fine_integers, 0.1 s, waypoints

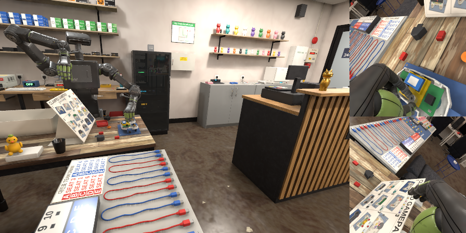R 424 -44 1106, 0 0 -100, 100 0 0, 96, tips 15 -12 123, 21 106 124, 4 106 125, -13 107 122, -28 104 102. L 565 313 805, -1 2 -100, -83 56 2, 0, tips 14 -37 123, 16 -59 124, 6 -43 71, -10 -40 63, -21 -39 57. Base. Camera 1747 137 1244, -86 40 -32, 41 91 4
42426,-4395,110644,22212,22207,-41,9600,1495,-1202,12307,2111,10564,12424,395,10632,12533,-1254,10667,12163,-2815,10435,10223,56530,31264,80460,14653,-27778,-323,0,1417,-3697,12314,1596,-5893,12444,612,-4331,7109,-961,-4005,6305,-2116,-3938,5689,0,0,0

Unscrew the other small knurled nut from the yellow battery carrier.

42433,-4466,110635,22213,22204,-15,9600,1492,-1200,12307,2112,10562,12425,393,10631,12533,-1256,10666,12164,-2816,10434,10224,56440,31071,80525,22304,-22017,-172,0,1615,-4432,12124,1689,-5154,12202,623,-4328,6730,-961,-4007,6017,-2036,-3977,5419,2,-2,2
